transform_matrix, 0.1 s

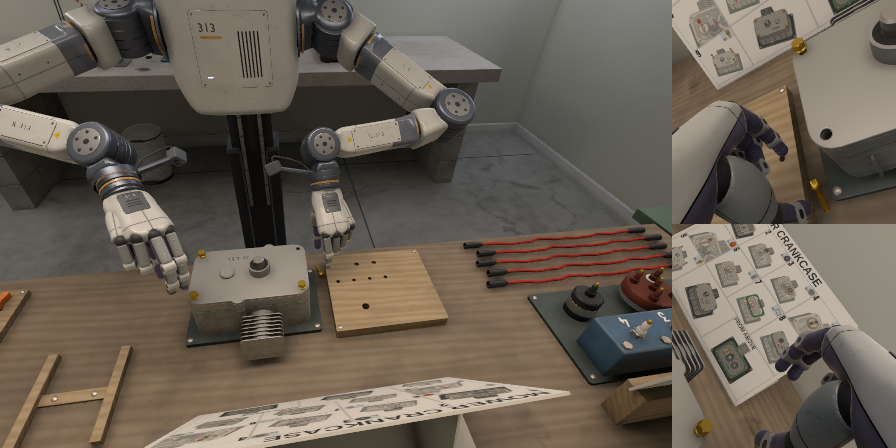R 586 -103 189, 39 9 -92, 75 54 37, 57, tips 15 10 124, 24 83 125, 7 83 126, -10 40 66, -22 39 60. L 448 155 73, 2 -8 -100, -98 -21 0, 30, tips 15 -16 125, 15 -78 126, 6 -44 74, -10 -40 66, -22 -39 59. Base. Camera 991 80 604, -76 14 -63, 16 99 3
right matrix: -0.532 0.753 0.387 0.586 0.834 0.544 0.089 -0.103 -0.144 0.370 -0.918 0.189; gripper: 0.057; thumb: 0.015 0.010 0.124; index: 0.024 0.083 0.125; middle: 0.007 0.083 0.126; ring: -0.010 0.040 0.066; little: -0.022 0.039 0.060
left matrix: 0.204 -0.979 0.018 0.448 -0.976 -0.205 -0.075 0.155 0.077 -0.002 -0.997 0.073; gripper: 0.030; thumb: 0.015 -0.016 0.125; index: 0.015 -0.078 0.126; middle: 0.006 -0.044 0.074; ring: -0.010 -0.040 0.066; little: -0.022 -0.039 0.059
base: 0.000 0.000 0.000

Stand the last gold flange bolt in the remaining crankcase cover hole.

right matrix: -0.532 0.753 0.387 0.587 0.834 0.544 0.089 -0.103 -0.143 0.371 -0.918 0.189; middle: 0.007 0.083 0.125; ring: -0.010 0.041 0.065; little: -0.022 0.039 0.059
left matrix: 0.170 -0.985 -0.008 0.435 -0.983 -0.170 0.072 0.158 -0.073 -0.005 -0.997 0.059; thumb: 0.015 -0.015 0.125; middle: 0.006 -0.043 0.074; ring: -0.010 -0.040 0.065; little: -0.021 -0.039 0.059
